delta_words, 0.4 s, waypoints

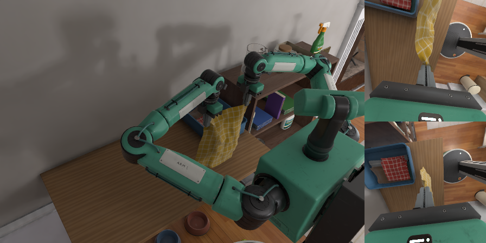R 321 818 1070, 0 100 0, 62 1 -78, 2. L 132 818 922, 0 100 0, 62 0 -78, 2. Base. Camera 1158, 3 66 75, 100 -4 0

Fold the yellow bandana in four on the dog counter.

R left 1 near 1 tipaway 0 open 1 L left 1 near 1 tipaway 0 open 1 B503563499
